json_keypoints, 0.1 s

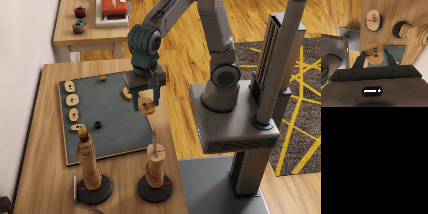R 392 291 316, 0 0 -100, 96 26 0, 54. Base. Camera 438 1070 1014, -9 -73 -67, -99 11 1
{"arm": {"points": [391.5, 291.4, 435.7, 355.9, 281.6, 315.6, 427.6, 301.2, 315.8]}, "base": [0.0, 0.0, 0.000]}

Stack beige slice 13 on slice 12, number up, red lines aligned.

{"arm": {"points": [374.5, 301.6, 435.6, 340.3, 297.5, 315.5, 409.2, 305.7, 315.7]}}
